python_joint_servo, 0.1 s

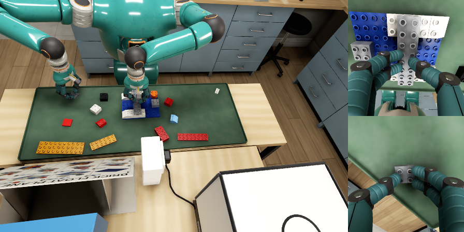R joints 116 97 -78 128 -76 85 -85, 408 -286 27, 0 0 -100, 79 -62 0, 16, tips 0 -16 145, 12 17 147, -12 17 147. L joints 140 41 -94 90 -63 81 -16, 481 -16 60, -5 0 -100, 0 -100 0, 7, tips 0 12 145, 12 -13 146, -12 -13 147. Torso joints 358. Base. Camera 1027 -29 778, -52 18 -83, 15 98 12
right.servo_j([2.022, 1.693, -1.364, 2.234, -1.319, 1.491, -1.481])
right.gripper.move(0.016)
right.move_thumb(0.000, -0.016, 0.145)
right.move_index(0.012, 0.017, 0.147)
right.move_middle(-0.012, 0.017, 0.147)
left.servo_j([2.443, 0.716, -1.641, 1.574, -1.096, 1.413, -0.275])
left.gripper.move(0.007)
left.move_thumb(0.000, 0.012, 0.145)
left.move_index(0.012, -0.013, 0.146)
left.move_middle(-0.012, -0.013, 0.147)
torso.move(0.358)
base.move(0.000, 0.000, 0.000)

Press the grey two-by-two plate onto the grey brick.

right.servo_j([2.024, 1.685, -1.365, 2.233, -1.323, 1.501, -1.475])
right.gripper.move(0.009)
right.move_thumb(0.000, -0.014, 0.145)
right.move_index(0.012, 0.014, 0.147)
right.move_middle(-0.012, 0.014, 0.147)
left.servo_j([2.438, 0.712, -1.642, 1.573, -1.100, 1.411, -0.282])
left.gripper.move(0.000)
left.move_thumb(0.000, -0.007, 0.135)
left.move_index(0.012, 0.001, 0.140)
left.move_middle(-0.012, 0.003, 0.140)
